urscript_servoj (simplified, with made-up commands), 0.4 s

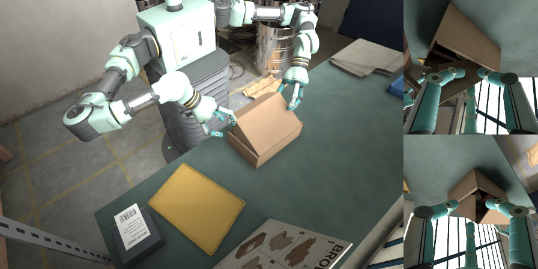R joints 87 54 -80 132 -125 75 139, 459 -119 923, 38 48 -79, -27 88 39, 57, tips 0 -35 147, 34 21 146, -30 17 146. L joints 76 57 -77 114 -106 55 113, 528 143 891, 36 -64 -68, 39 77 -51, 30, tips 0 23 147, 19 -11 146, -22 -12 147. Torso joints 259. Base. Camera 838 -431 1503, -54 31 -78, 59 80 -10
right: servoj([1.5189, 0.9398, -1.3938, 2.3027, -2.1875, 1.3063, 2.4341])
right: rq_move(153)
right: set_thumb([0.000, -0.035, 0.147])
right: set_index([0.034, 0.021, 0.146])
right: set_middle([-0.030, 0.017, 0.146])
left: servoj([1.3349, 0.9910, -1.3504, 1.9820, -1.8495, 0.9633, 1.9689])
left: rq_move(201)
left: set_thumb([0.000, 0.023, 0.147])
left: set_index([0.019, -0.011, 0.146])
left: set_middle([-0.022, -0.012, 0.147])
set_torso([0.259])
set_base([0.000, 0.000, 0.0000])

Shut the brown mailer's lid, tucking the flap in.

right: servoj([1.7279, 0.5085, -1.5321, 2.4509, -2.4903, 1.8105, 2.8954])
right: rq_move(157)
right: set_index([0.031, 0.018, 0.146])
right: set_middle([-0.030, 0.018, 0.146])
left: servoj([1.3316, 0.9891, -1.3527, 1.9786, -1.8485, 0.9636, 1.9688])
left: rq_move(227)
left: set_index([0.017, -0.013, 0.146])
left: set_middle([-0.014, -0.006, 0.144])
